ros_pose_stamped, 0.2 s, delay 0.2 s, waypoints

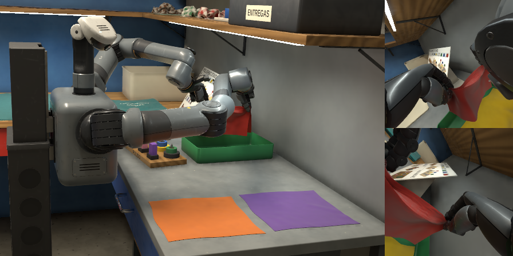R 701 212 181, 44 24 -86, 29 87 39, 0, tips 14 36 124, 24 49 124, 6 48 124, -14 43 56. L 531 225 181, 43 8 -90, -43 -86 -29, 0, tips 16 -48 120, 25 -61 125, 6 -62 122, -14 -43 57. Base. Camera -149 -1466 549, 34 91 -24, 94 -34 5
right_pose: {position: {x: 0.7010, y: 0.2115, z: 0.1805}, orientation: {x: 0.191, y: 0.946, z: 0.167, w: 0.200}}
right_gripper: {position: 0.0000}
right_thumb: {thumb_x: 0.0142, thumb_y: 0.0360, thumb_z: 0.1243}
right_index: {index_x: 0.0236, index_y: 0.0489, index_z: 0.1244}
right_middle: {middle_x: 0.0056, middle_y: 0.0480, middle_z: 0.1243}
right_ring: {ring_x: -0.0136, ring_y: 0.0432, ring_z: 0.0561}
left_pose: {position: {x: 0.5314, y: 0.2252, z: 0.1813}, orientation: {x: -0.941, y: 0.250, z: -0.205, w: 0.097}}
left_gripper: {position: 0.0000}
left_thumb: {thumb_x: 0.0157, thumb_y: -0.0477, thumb_z: 0.1199}
left_index: {index_x: 0.0248, index_y: -0.0614, index_z: 0.1246}
left_middle: {middle_x: 0.0056, middle_y: -0.0620, middle_z: 0.1223}
left_ring: {ring_x: -0.0136, ring_y: -0.0431, ring_z: 0.0565}
base: {forward: 0.0000, left: 0.0000, turn_left: 0.000}

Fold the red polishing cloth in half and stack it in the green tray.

right_pose: {position: {x: 0.7068, y: 0.2420, z: 0.1796}, orientation: {x: 0.147, y: 0.953, z: 0.175, w: 0.197}}
right_thumb: {thumb_x: 0.0213, thumb_y: 0.0719, thumb_z: 0.1075}
right_index: {index_x: 0.0218, index_y: 0.0309, index_z: 0.1161}
right_middle: {middle_x: 0.0056, middle_y: 0.0327, middle_z: 0.1148}
right_ring: {ring_x: -0.0134, ring_y: 0.0433, ring_z: 0.0561}
left_pose: {position: {x: 0.5368, y: 0.2400, z: 0.1803}, orientation: {x: -0.944, y: 0.232, z: -0.212, w: 0.101}}
left_thumb: {thumb_x: 0.0204, thumb_y: -0.0679, thumb_z: 0.1091}
left_index: {index_x: 0.0239, index_y: -0.0445, index_z: 0.1182}
left_middle: {middle_x: 0.0056, middle_y: -0.0545, middle_z: 0.1191}
left_ring: {ring_x: -0.0135, ring_y: -0.0431, ring_z: 0.0564}
base: {forward: -0.0002, left: 0.0000, turn_left: 0.000}
